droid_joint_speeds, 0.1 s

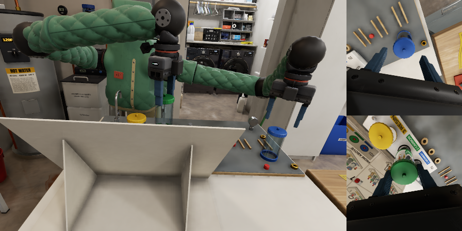R joints 105 -10 -81 76 -77 99 -169, 640 386 1127, 0 0 -100, -97 23 0, 56. L joints -28 82 55 105 89 -117 -16, 523 756 1068, 0 0 -100, 42 91 0, 74. Torso joints 559. Base. Camera 1135 521 1314, -88 -19 -43, -24 97 6

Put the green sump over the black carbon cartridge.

[-0.12, 0.01, -0.10, 0.09, -0.09, -0.11, 0.04, 0.58, 0.00, 0.00, 0.00, 0.00, 0.00, 0.00, 0.00, 0.32, 0.000, 0.000, 0.000, 0.00]
